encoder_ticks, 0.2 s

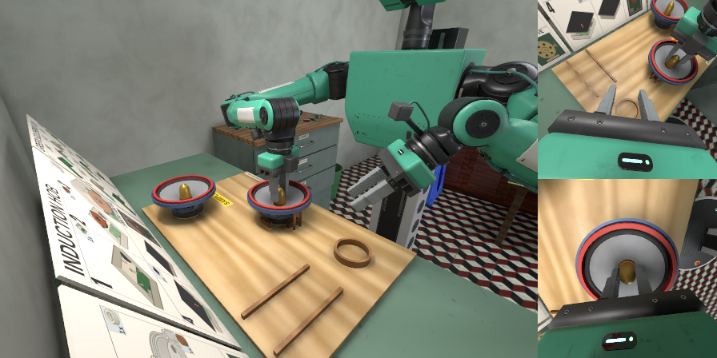R joints 75 26 -76 103 -102 101 155, 551 -66 84, 0 -1 -100, -99 -16 0, 28. L joints 49 50 -40 125 -110 71 10, 559 155 170, 45 -55 -70, -77 -64 0, 41. Torso joints 581. Base. Camera 956 361 411, -59 -68 -43, -75 66 -1
2906,2347,1186,3218,893,3192,3809,28,2605,2622,1590,3473,791,2860,2158,41,581,0,0,2048

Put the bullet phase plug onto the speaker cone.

2903,2347,1186,3218,896,3192,3809,43,2605,2622,1590,3473,791,2860,2158,41,580,0,0,2048
